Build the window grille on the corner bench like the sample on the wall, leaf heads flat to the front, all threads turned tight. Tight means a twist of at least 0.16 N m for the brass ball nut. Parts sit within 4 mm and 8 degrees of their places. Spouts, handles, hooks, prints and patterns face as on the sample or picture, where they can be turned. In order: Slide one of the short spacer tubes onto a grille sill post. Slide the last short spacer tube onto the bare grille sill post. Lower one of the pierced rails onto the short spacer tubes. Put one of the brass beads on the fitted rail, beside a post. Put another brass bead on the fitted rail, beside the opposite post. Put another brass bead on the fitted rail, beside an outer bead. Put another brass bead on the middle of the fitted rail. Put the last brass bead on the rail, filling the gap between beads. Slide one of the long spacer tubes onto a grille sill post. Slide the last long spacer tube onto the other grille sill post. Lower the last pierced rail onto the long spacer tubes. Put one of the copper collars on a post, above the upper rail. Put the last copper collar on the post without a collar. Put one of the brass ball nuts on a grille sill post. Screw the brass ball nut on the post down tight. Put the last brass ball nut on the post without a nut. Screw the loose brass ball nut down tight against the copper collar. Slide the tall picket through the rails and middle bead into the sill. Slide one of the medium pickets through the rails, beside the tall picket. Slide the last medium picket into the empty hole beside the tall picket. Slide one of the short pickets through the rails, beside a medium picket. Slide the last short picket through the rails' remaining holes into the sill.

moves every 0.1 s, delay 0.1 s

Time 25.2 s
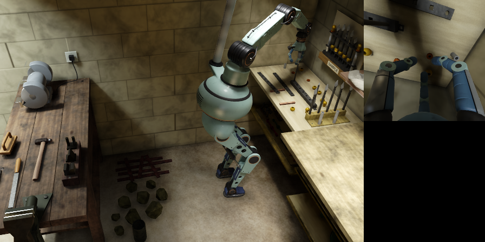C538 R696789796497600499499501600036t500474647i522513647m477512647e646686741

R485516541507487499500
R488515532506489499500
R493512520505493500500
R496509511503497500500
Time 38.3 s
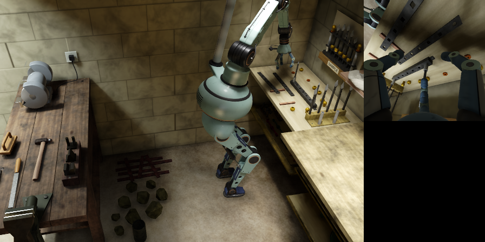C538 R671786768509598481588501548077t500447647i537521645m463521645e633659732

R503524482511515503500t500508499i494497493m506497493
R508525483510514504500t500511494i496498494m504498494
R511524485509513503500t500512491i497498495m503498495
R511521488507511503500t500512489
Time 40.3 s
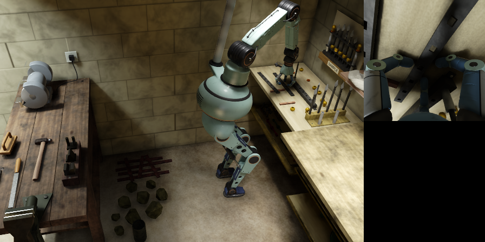C538 R676815758500600500598500519049t500467633i528516633m472516633e649675729

hold
hold
R500502500t500512500i489494500m511495500
hold
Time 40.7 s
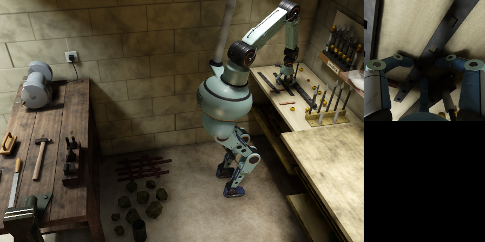C538 R676815758500600500598500520046t500470633i527515633m473515633e649675729

R500503500i489494500m511494500
R500504500t500499499i489493499m511493499
Rt500500499i491494499m501498499
Rt500506497i496496496m505496496
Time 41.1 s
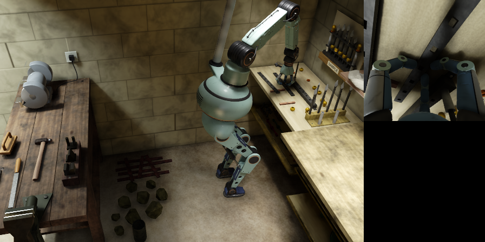C538 R676815759500600500598500520027t500473633i515510633m484510633e649675729

Rt500512495i492494492m509494492
Rt500515493i488491489m514491489
Ri489490490m512490490
Rt500514494i491489492m508489493
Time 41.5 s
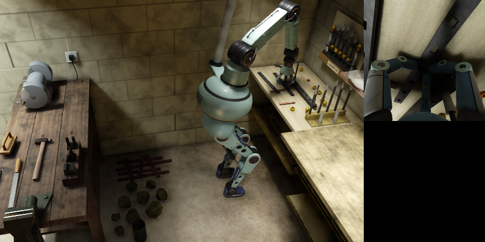C538 R676816758499600500598500520021t500475632i509512629m490512629e649675729

Ri495489495m505489495
R500498499
R500494499
R500490500t500515492i496488494m504488494
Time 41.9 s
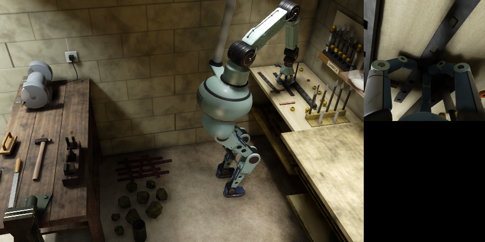C538 R676815758499600500598501520020t500475633i509511630m491511630e649674729

R500486500
R499479499500500498500t500516489i497490495m503490495
R498471496t500517488i498491497m502491496
R497461489499499498500
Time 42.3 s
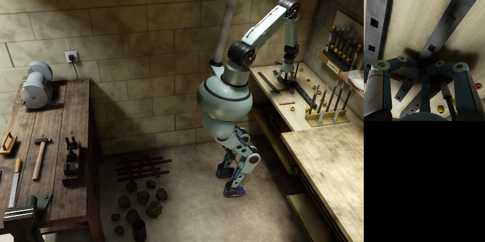C538 R676806758501600500598499520018t500474635i508508629m491508629e646667727

R497453482499498498500
R501450477499498501500t500518486i500492497m501491496
R507450474500498504500
R513452473500499506500
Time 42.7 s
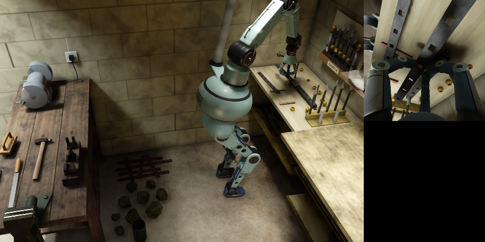C538 R676786748501600500597499523018t500474635i508508628m491508629e638652715

R518454473499500507500i501492499m500491498
R524456473499501507500
R529460473499501506500
R535468472498501506500
